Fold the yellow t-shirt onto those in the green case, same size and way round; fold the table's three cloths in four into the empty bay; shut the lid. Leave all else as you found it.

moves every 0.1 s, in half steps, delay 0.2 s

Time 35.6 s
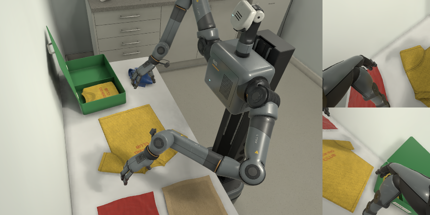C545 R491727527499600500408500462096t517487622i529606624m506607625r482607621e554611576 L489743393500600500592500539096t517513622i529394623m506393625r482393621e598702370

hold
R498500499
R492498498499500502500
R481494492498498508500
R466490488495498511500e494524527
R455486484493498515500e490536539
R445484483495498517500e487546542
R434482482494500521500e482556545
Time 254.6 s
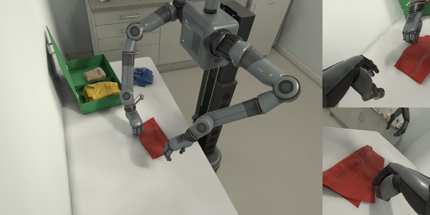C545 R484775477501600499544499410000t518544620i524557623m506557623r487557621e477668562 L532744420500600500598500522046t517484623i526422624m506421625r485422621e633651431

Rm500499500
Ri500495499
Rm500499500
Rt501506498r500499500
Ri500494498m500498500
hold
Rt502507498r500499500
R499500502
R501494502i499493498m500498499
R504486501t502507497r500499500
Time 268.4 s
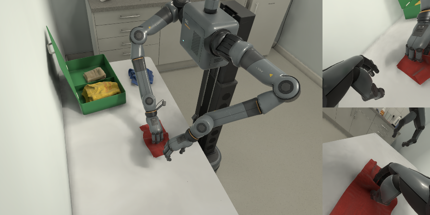C545 R512775467501600498533498406024t517530622i526569624m506571624r486568621e482669553 L532744420500600500598500522046t517484623i526422624m506421625r485422621e633651431

Rt500490501i501506500m500505500r499508500
Rt500490501r499508500
Rt499491501m500503500
Rt499492500
Rt499494500
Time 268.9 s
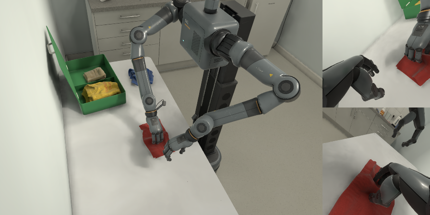C545 R512775467501600499533498406037t517521623i526575624m506575624r485575621e482669553 L532744420500600500598500522046t517484623i526422624m506421625r485422621e633651431

Rt500499500m500499500r500498500
Rt500502500m500500501r500495500
Rt501510500i500496500m500498500
Rt501517498i499492499m500496499
Rt501519496i499490498m500494498r500498500
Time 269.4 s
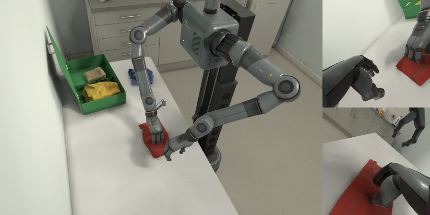C545 R512775467501600499533499406041t517518623i526575624m506575625r485572621e482669553 L532744420500600500598500522046t517484623i526422624m506421625r485422621e633651431

Rt501515497i499491499m500494499r500496500
Rm500495499r500495500
Rt500501500m500497500r500495500
Rt500497501m500497500r500495500
Rt499495502i500501501m500498501
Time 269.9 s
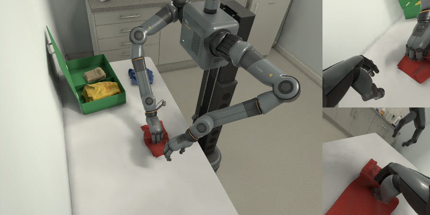C545 R512775467501600498533498406010t518539620i525563623m506568623r486567621e482669553 L532745420500600500598500522046t517484623i526422624m506421625r485422621e633651431

Rt499495502i500502501m500499501r500497500
Rt500496502
Rt500497501m500499500r500498500
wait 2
Rt500497501
R500502500502500501500t499496502m500500501r500504500
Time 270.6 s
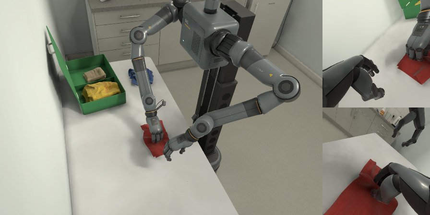C545 R512775467501600498533498406015t517534622i525564624m506565624r486561621e482669553 L532744420500600500598500522046t517484623i526422624m506421625r485422621e633651431

Rt500502500i500499500r500500499
Rt501510497i500494499m500497499r500499500
Rt501511497i499493499m500496499r500497500
hold
Rt501509497i500494498m500497499r500498500
Rt501510497i499494498m500496499r500498500
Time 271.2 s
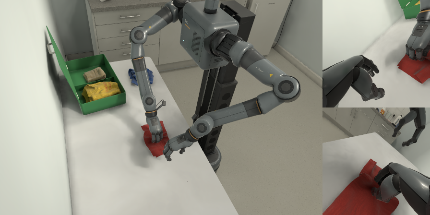C545 R512775467500600499533499406005t518540621i525560623m506562624r486561621e482669552 L532745420500600500598500522046t517484623i526422624m506421625r485422621e633651431

Rr500498500
Ri499494498m500496499r500498500
Rt501510496i499493498m500495499r500498500
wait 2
Rt501511496i499493498r500499500
Rm500495498
hold
Ri499492497r500499500
R499502502
R499498502
R500492500
R500486500
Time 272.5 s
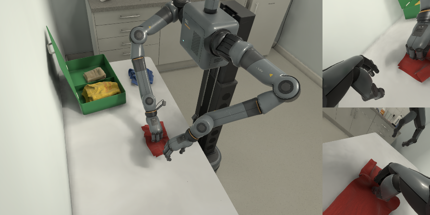C545 R512775467500600499533499406001t517542621i525558624m506560624r487556621e482669553 L532744420500600500598500522046t517484623i526422624m506421625r485422621e633651431

R500478500
R500470500
R500464500
R500454500m500496499
R498446501502502501500
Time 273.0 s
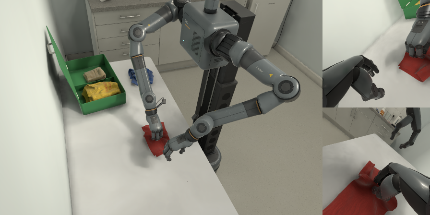C545 R512771467500600499533499406000t517542621i525558624m506559624r487556621e480664552 L532745420500600500598500522046t517484623i526422624m506421625r485422621e633651431

R497442503502504501500
R496444505r500499500
R494446506500504500500t501511496
R493446508500506500500
R491448510500510500500
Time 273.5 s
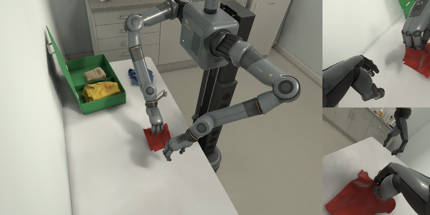C545 R511757467500600500531500405000t517542621i525558624m506559624r487555621e476650552 L532745420500600500598500522046t517484623i526422624m506421625r485422621e633651431

R488450511502512501500t502512495
R488452513502514501500e495444511
R485452516500514500500e496448513
R484456518500512500500
R485462516501510498500
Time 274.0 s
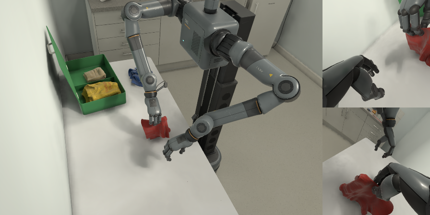C545 R508743470500600500522500402000t517542622i525558624m506559624r487555621e474636555 L532745420500600500598500522046t517484623i526422624m506421625r485422621e633651431

R488472513501508498500
R491480508500506500500
hold
R499498502
hold
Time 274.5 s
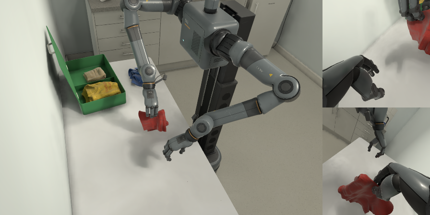C545 R505734474500600500513500401000t517542622i525558624m506559624r487555621e473627559 L532744420500600500598500522046t517484623i526422624m506421625r485422621e633651431

hold
hold
hold
hold
hold
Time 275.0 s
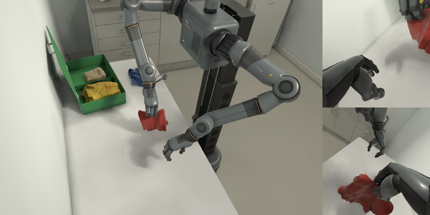C545 R505733474500600500513500401000t517542622i525558624m506559624r487555621e473627560 L532745420500600500598500522046t517484623i526422624m506421625r485422621e633651431

R493496508500502500500
R486490519500506500500
R476484532498510499500
R470480543498514501500
R461476551498516501500
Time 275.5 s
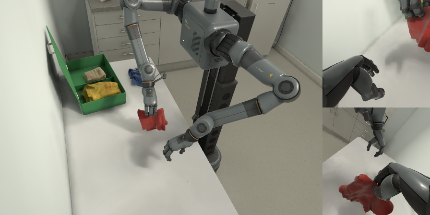C545 R503732476500600500511500401000t517542622i525558624m506559624r487555621e472626562 L532745420500600500598500522046t517484623i526422624m506421625r485422621e633651431

R458474556498518499500
R455474559498518499500
R455474559498518501500
R453476559498518501500e502480574
R453476559498518501500e508480576
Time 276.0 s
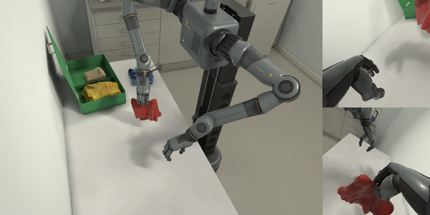C545 R493726489500600497496497400000t517542622i525558624m506559624r487555621e469622580 L532745420500600500598500522046t517484623i526422624m506421625r485422621e633651431

R453478559498518499500e513484575
R451480558498520499500e515488574
R451484556498520501500e517490568
R451488556498518501500e519494567
R451488556498518501500e523496568
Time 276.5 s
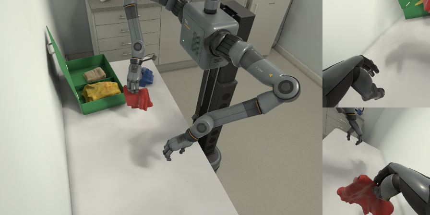C545 R480720505498600495479494402000t517542622i525558624m506559624r487555621e471618601 L532744420500600500598500522046t517484623i526422624m506421625r485422621e633651431

R451490558498518499500e527498563
R449494558496518501500e527502561
R449496558495520503500
R450498556497520503500
R448500555497518503500e531518556
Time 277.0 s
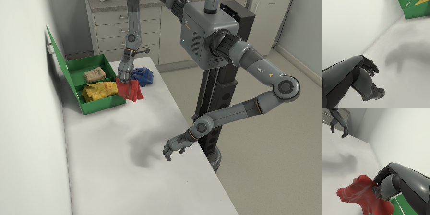C545 R467717520497600492463491408000t517542622i525558624m506559624r487555621e478618618 L532744420500600500598500522046t517484623i526422624m506421625r485422621e633651431

R446498555497518503500e534524559
R447498557497518503500
R448498555494518505500
R445498556494518505500
R445498556497518503500
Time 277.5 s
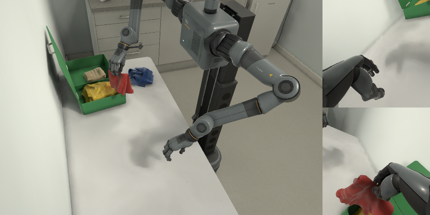C545 R453716535492599489447487416000t517542621i525558624m506559624r487555621e486622633 L532744420500600500598500522046t517484623i526422624m506421625r485422621e633651431

R446498555497518503500
R446500553496518505500
R444500554494520505500
R444500554495518503500
R444500554497518503500
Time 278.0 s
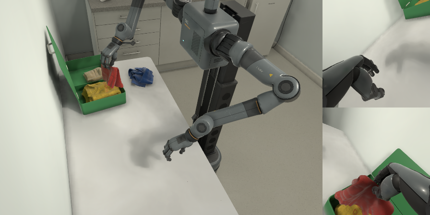C545 R438716550486598487435481427000t517542621i525558624m506559624r487555621e494625641 L532745420500600500598500522046t517484623i526422624m506421625r485422621e633651431

R444498552496518505500
R444498554494518505500
R444500554495518503500
R445500550497516503500
R443502550496514505500
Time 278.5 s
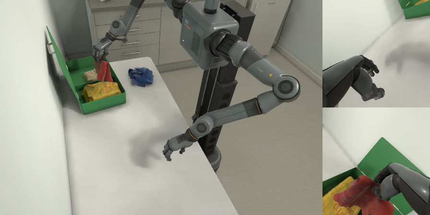C545 R423716565481597486424476440000t517542621i525558624m506559624r487555621e498629645 L532745420500600500598500522046t517484623i526422624m506421625r485422621e633651431

R445504550496510505500
R444506552496508505500
R443508550498508508500
R443510550498508508500
R441510549496508505500
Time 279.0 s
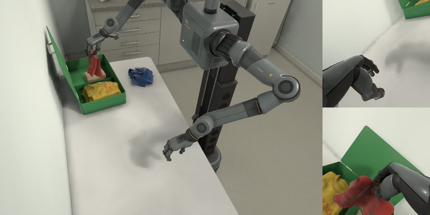C545 R408716578475596485419471449000t517542621i525558624m506559624r487555621e499635647 L532745420500600500598500522046t517484623i526422624m506421625r485422621e633651431

R441512549496508505500
R442514547496508507500
R447514544498508508500
R455512538498508506500
R467506527
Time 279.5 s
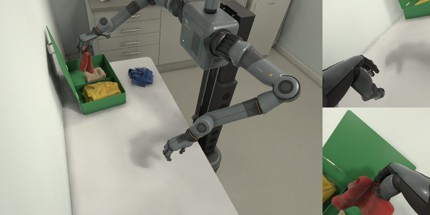C545 R392720592470594484417465456000t517542621i525558624m506559624r487555621e499651647 L532745420500600500598500522046t517484623i526422624m506421625r485422621e633651431

R478504518499504502500
R487502509
hold
R500498500499500502500
hold
